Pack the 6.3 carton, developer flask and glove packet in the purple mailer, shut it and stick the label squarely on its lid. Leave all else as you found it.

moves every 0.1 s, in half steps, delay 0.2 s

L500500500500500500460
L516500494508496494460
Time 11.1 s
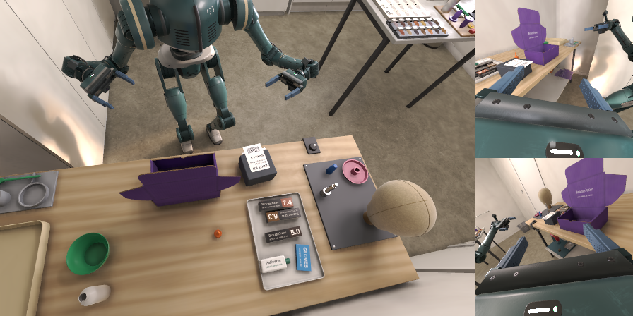C564 R413665389588507453453514413110e372708472 L557677416420507441444525579110e567706507

L540500485522490484460
L560500479534486477460
L568502479538486475460
L568500479538484473462
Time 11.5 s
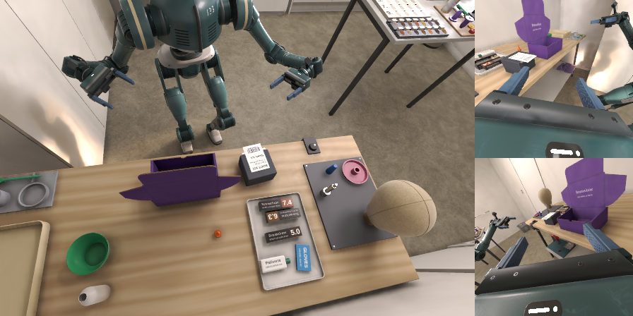C564 R413665390588507453453514413110e372708472 L563677414424519438442521579088e571702507

L570500479540484473500
L570500479540484473500
L572500481538484473500
L572500483538484473500
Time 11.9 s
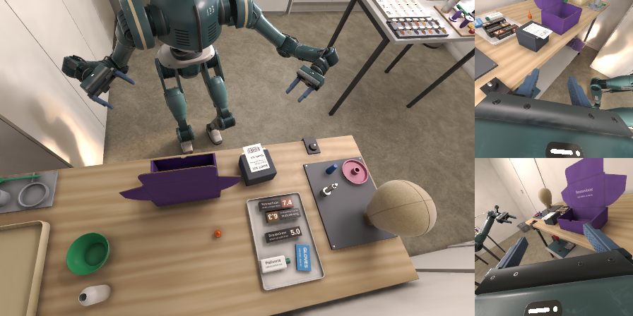C564 R413665390588507453453514413110e372708472 L579677409439554442435509576047e586684501

L570498483538484473500
L568498485538484473500
L566496485536484475500
L548496489526488482500
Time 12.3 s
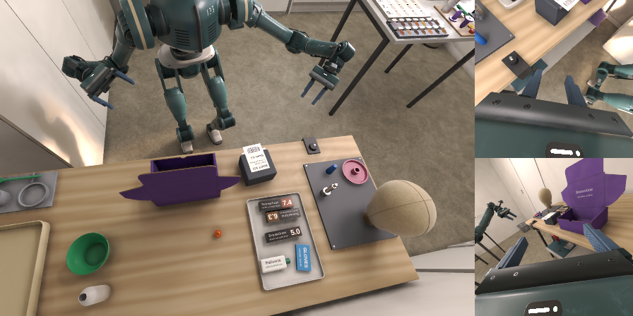C564 R413665389588507453453514413110e372708472 L594677405458579455428502569045e590671490

L522498496
hold
hold
hold
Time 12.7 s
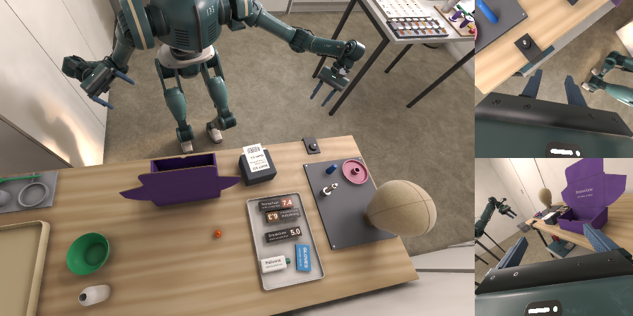C564 R413665390588507453453514413110e372708472 L601677404467587462425500566045e591665484

hold
B500500499
B503503493
B508507481
B514511468
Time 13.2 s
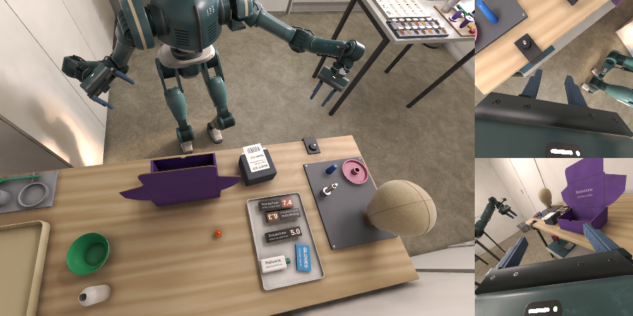C564 R413665390588507453453514413110e372708472 L601677403467586462425500566045e591665484

B519515456
B524519446
B528522437
B532524431
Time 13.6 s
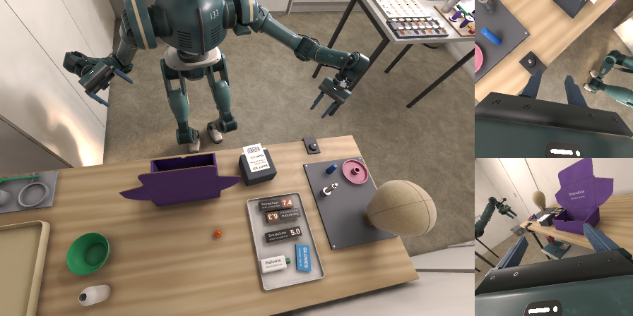C564 R409665391583507444444514418110e377708476 L598677385463586466432500573045e595665470

B534526426
B535526422
B535526421
B534525423
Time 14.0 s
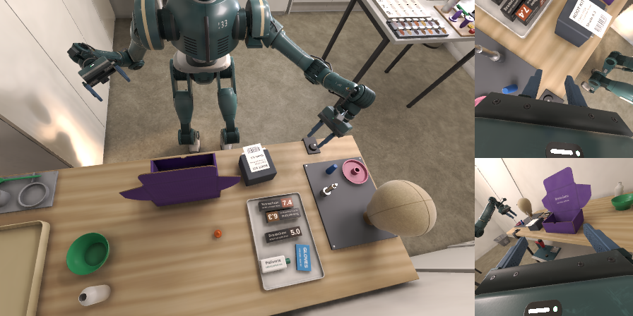C564 R403665396567507426426514434110e393708487 L585677346456586475451500587045e603665425

B532524428
B529523434
B526520441
B522517451
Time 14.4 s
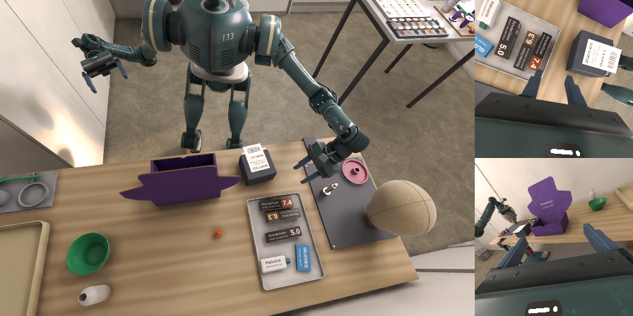C564 R398665402550507413414514452110e408708493 L565677313452586486472500596045e599665387

B517513462
B511509474
B505505486
hold
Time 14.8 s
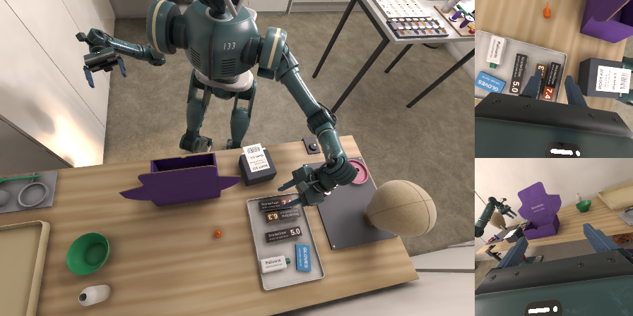C564 R396665405539507408409514462110e416708495 L552677298451587491483500598045e595665369

hold
hold
hold
L502504500
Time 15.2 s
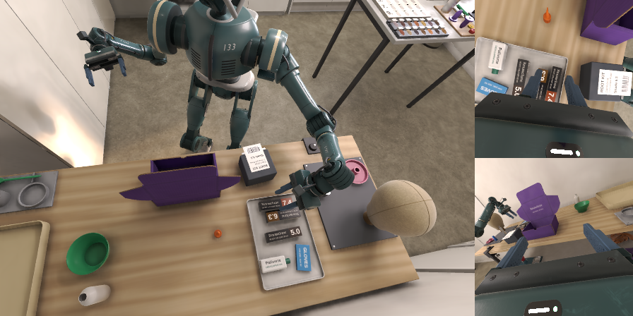C564 R396665406538507408408514463110e418708495 L550677297450586492484500599045e594665365

L516524496
L532546492
L544562487
L546570487
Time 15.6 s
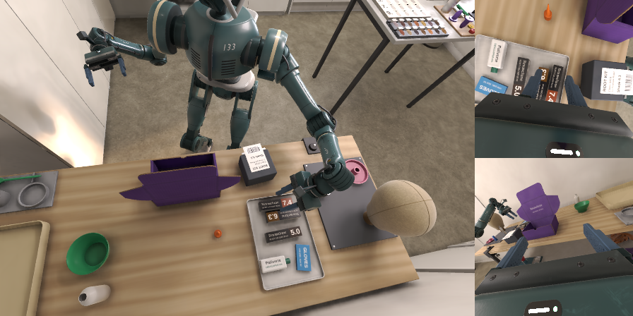C564 R396665406538507408408514463110e418708495 L552680296450586492484500599045e594666366

L544568487
L538556489
L522532496
L508512498
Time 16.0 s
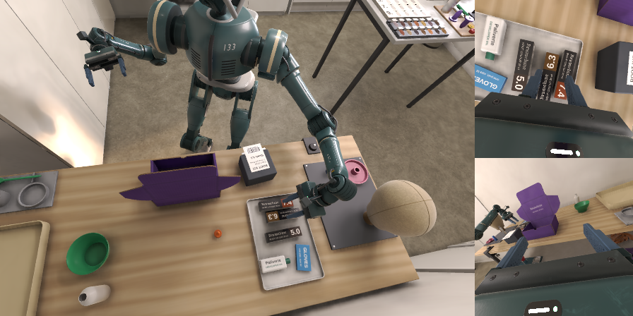C564 R396665406538507408408514463110e418708495 L562695293450586492484500599045e597670370

hold
hold
L486514494500500498467
L476528488500502498500
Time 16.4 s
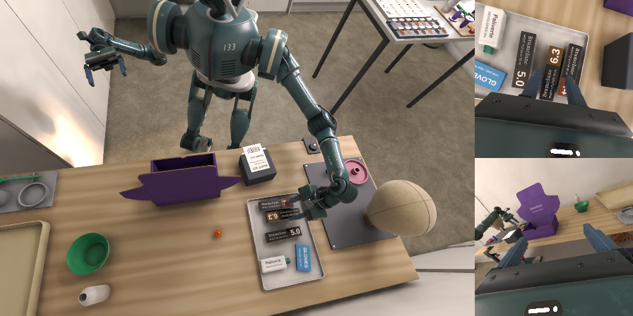C564 R396665406538507408408514463110e418708495 L563697293450586492484500599045e597670370

L480534490
L492530496
L500520500
hold
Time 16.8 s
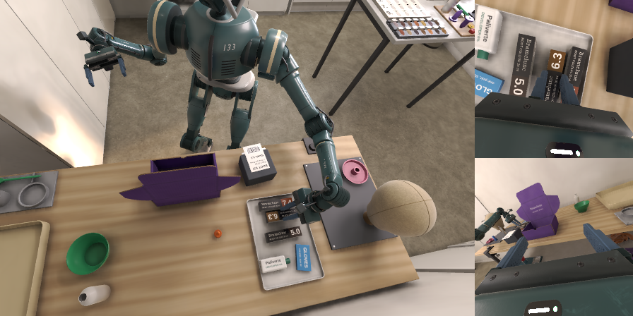C564 R396665406538507408408514463110e418708495 L560703291451587492485500599017e595672369

hold
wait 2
L500502500
L498502500
L498504500
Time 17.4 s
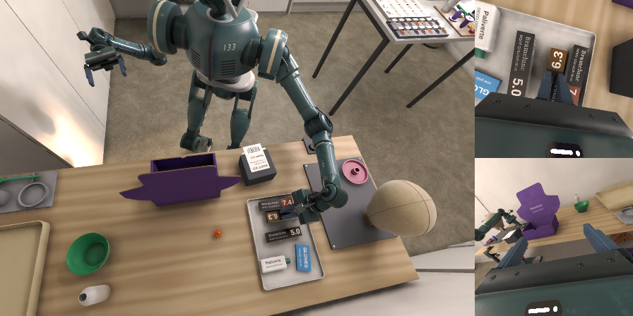C564 R396665406538507408408514463110e418708495 L560704291451587492485500599012e595672369

L498504500
L498504500
L498504496
L500504490
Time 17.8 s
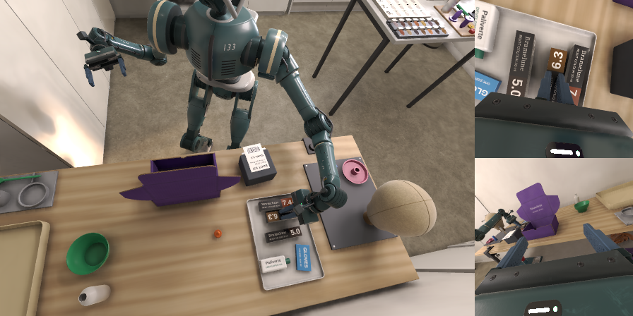C564 R396665406538507408408514463110e418708495 L559705291451587492485500599012e595672369

L502504486
L502504486
L502504488
hold
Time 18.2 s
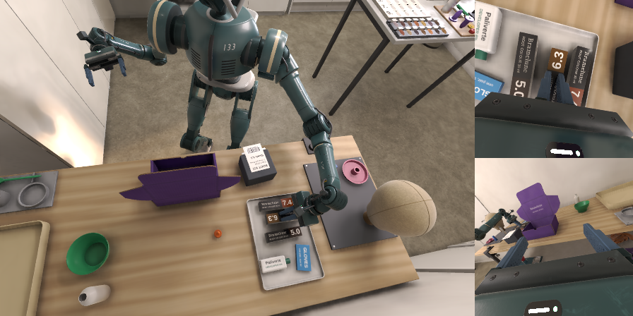C564 R396665406538507408408514463110e418708495 L559705289451587492485500599012e593672368

hold
hold
L500486500500500500533
L502470500
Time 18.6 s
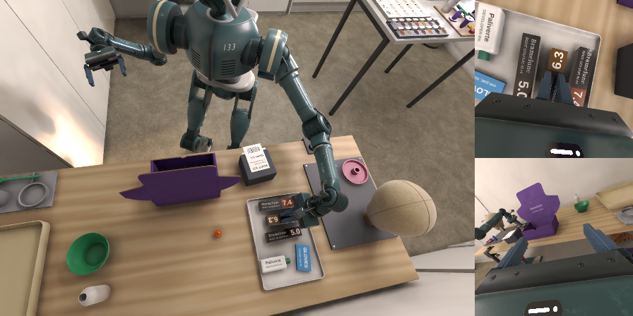C564 R396665406538507408408514463110e418708495 L559705288451587492485500599012e592671366

L514460502
L524466504
L520480502502500502500
hold
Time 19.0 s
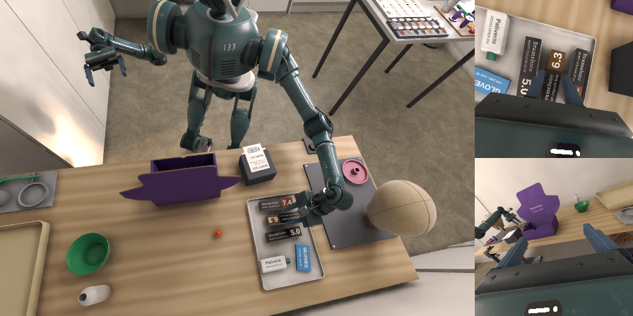C564 R396665406538507408408514463110e418708495 L562698289451587492485500599045e593668366

hold
hold
L482518498
L466536497500502500500
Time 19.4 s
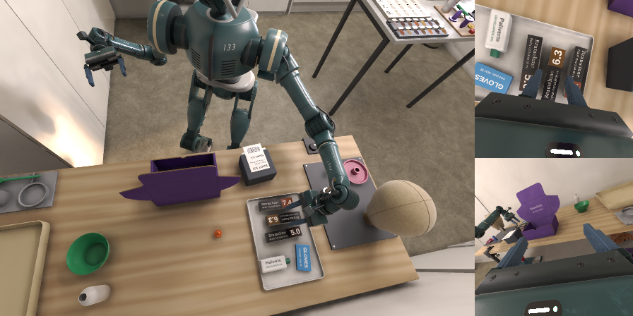C564 R396665406538507408408514463110e418708495 L563697289450586493485499599045e593667366

L466544497
L478540496
L486540498
L490536498
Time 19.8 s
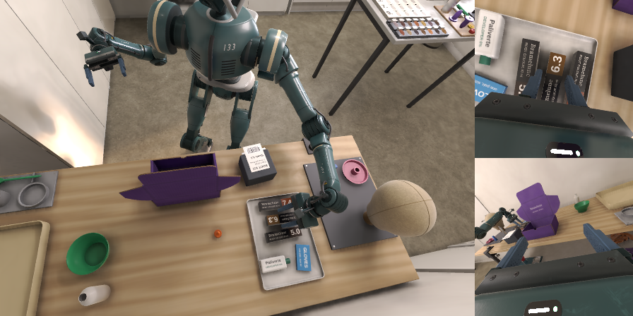C564 R396665406538507408408514463110e418708495 L557705288450586493486499599045e590671365

L494522498
hold
hold
L500498500500500498484
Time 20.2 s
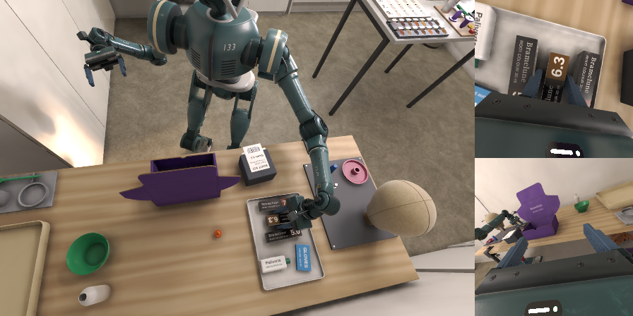C564 R396665406538507408408514463110e418708495 L555710288450586493486499599045e590673366

hold
hold
hold
hold
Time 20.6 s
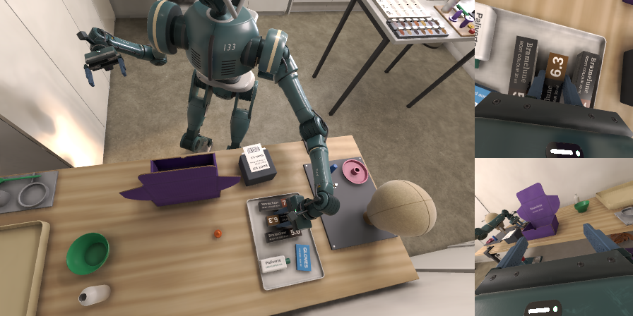C564 R396665406538507408408514463110e418708495 L555710288451587493486499599033e589673366

hold
L500472500
L496444504500498502500
L484424524500490504500
L471422548500482504500
L463430567502480502500e543512537
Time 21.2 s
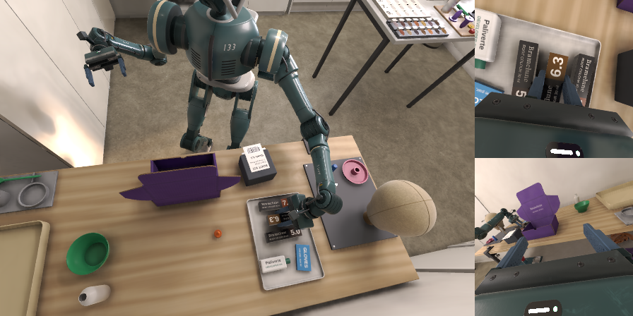C564 R396665406538507408408514463110e418708495 L555702288450586493484499599033e592671367

L455440575504482500500
L449450579506482498500
L443454581508480498500
L439460579508478498500
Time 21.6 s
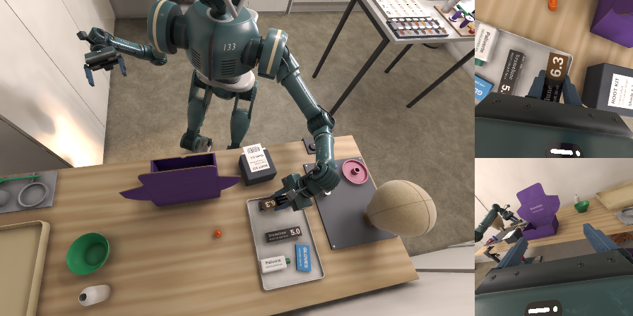C564 R396665406538507408408514463110e418708495 L548690301451586487472499596033e599672373

L435466575506476498500
L427472569506474498500
L419476563506470498500
L411480551506464498500
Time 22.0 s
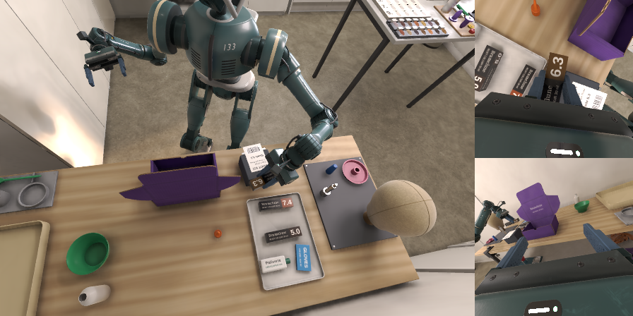C564 R396665406538507408408514463110e418708495 L534680319456588482454495589033e601672374

L405486539506460500500e443488451
L398492524508456500500e439474445
L396496512506454502500e427464443
L396500498504454502500e415472447
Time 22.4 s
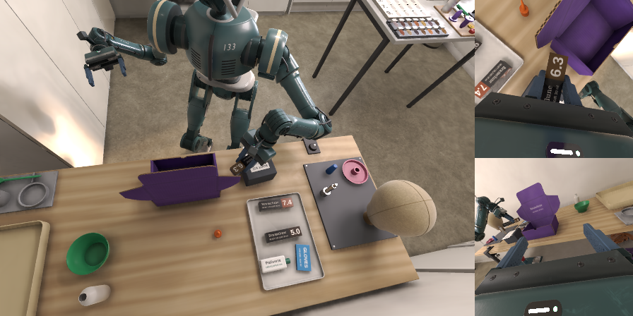C564 R396665406538507408408514463110e418708495 L515677330463590475432493573033e590670365

L398506486504454504500e407472453
L398512478502454504500e405474461
L400516471498456506500
L404522469494456504500
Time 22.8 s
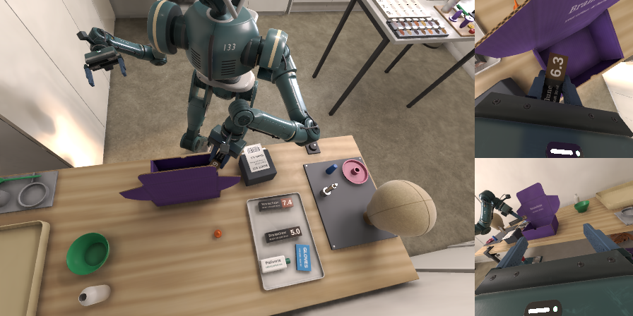C564 R396665406538507408408514463110e418708495 L492677328472590467412490546033e571663354

L408526469494454502500
L418526473492452496500e396476494
L432524477492454490500e404456497
L448520483494456488500e408444501
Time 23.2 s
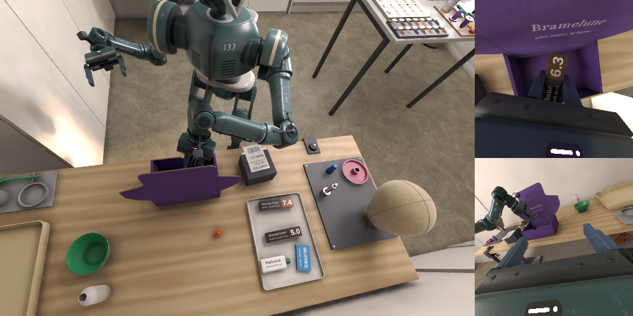C564 R396665406538507408408514463110e418708495 L472682322484589456402490515033e548661352

L460516489496458486500e416448509
L478508494498474490500e446466509
L494502498498490498500
L502500500
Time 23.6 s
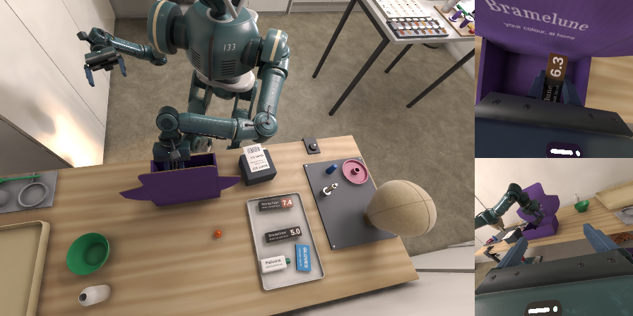C564 R396665406538507408408514463110e418708495 L461686319507587451401500485033e531651353

L502500500
L500504498
L506522490502502500500
L510544482
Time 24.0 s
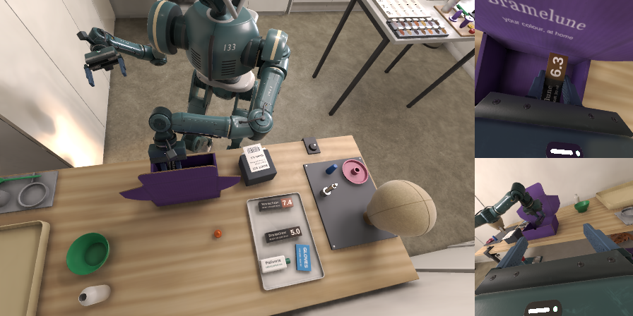C564 R396665406538507408408514463110e418708495 L461686319508586450402499483033e531651353

L508564484500502500500
L504576494
L500576500
L500568500
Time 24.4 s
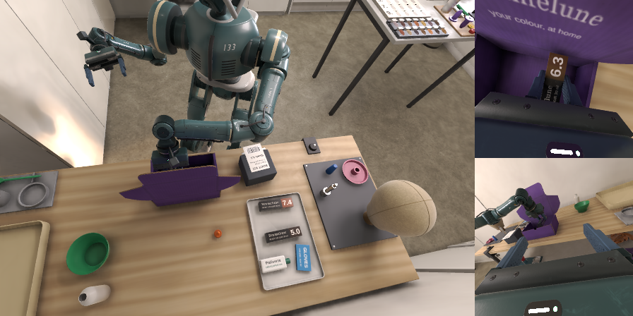C564 R396665406538507408408514463110e418708495 L462694316508587451401499484033e533655353

L500550500
L500532502500500500510
L500514500500500500509
hold
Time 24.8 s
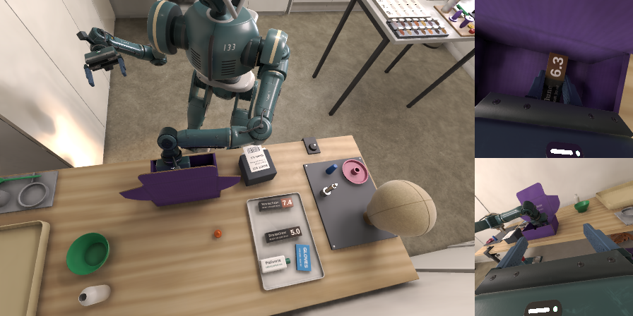C564 R396665406538507408408514463110e418708495 L463709316507587451401499484033e533662354

L500500500
hold
hold
L500460502
L500420504500500500514
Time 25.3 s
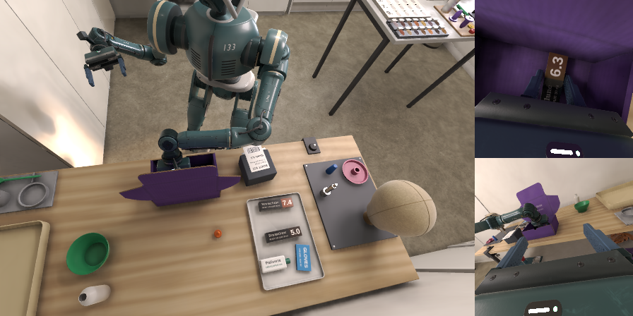C564 R396665406538507408408514463110e418708495 L462710316507587451401499484042e533662354

L504398508500504498500
L518404512500510498500
L550430519500524500500
L584458525500536502500
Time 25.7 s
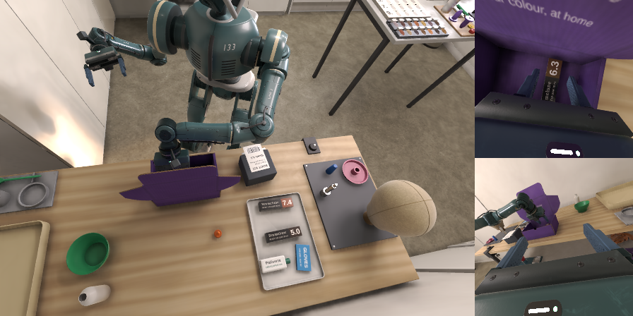C564 R396665406538507408408514463110e418708495 L464692318506586450401500488056e535654352

L602480526500542502500
L604490524502542502500
L604496522502540500500
L606498516502540500500
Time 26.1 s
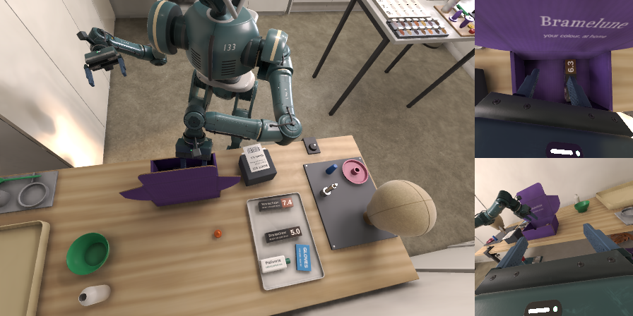C564 R396665406538507408408514463110e418709495 L484685323491586450401498516056e563653351

L608504508502540500500
L610508500500540500500
L608508490500538500500
L606508482500538500500
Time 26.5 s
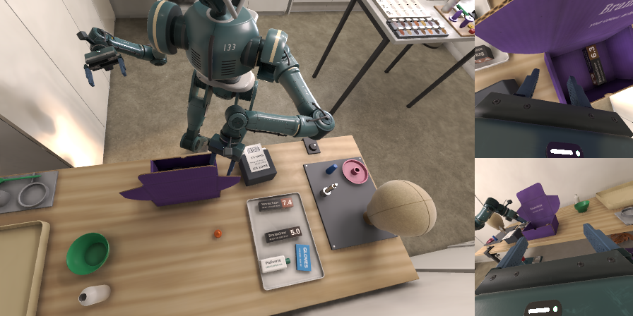C564 R396665406538507408408514463110e418709495 L507686325476586456410498544056e592654362

L604510468500536500500
L601510456500534498500
L595510447500532498500
L591508439498530498500
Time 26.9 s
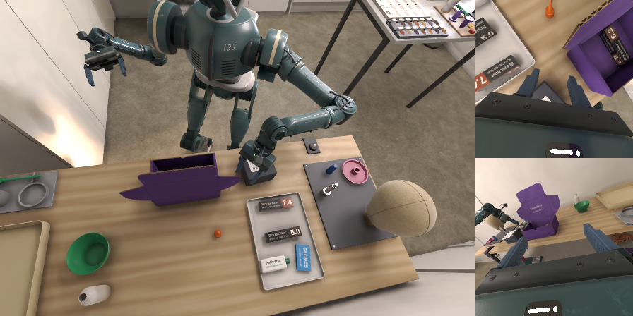C564 R396665406538507408408514463110e418709495 L526687320467586462423498564056e608652375

L587508433498526500500
L585508429500522500500
L583508429500518500500
L583508431498514498500
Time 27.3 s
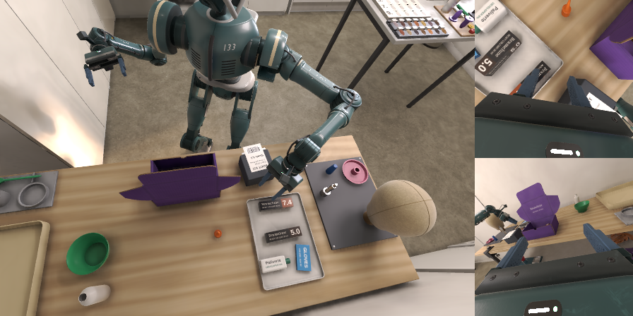C564 R396665406538507408408514463110e418708495 L547689305459586471439498579056e614652381

L589508433498512498500e482498476
L591510437500508500500
L595512441500506498500
L597514447
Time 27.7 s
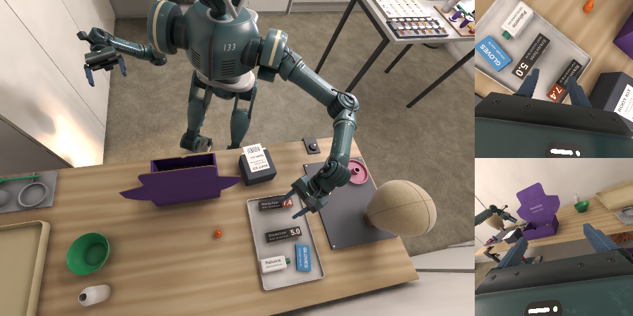C564 R396665406538507408408514463110e418708495 L566691290456586475446498584056e610652376

L593514455498502498500
L583512465
L552508479498500498500
hold
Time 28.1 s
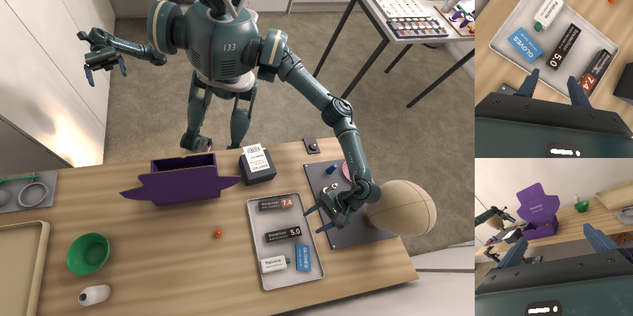C564 R396665406538507408408514463110e418708495 L585693280456586475448498586056e602652369

hold
hold
L500502500500500498500
L500500500 B499503494
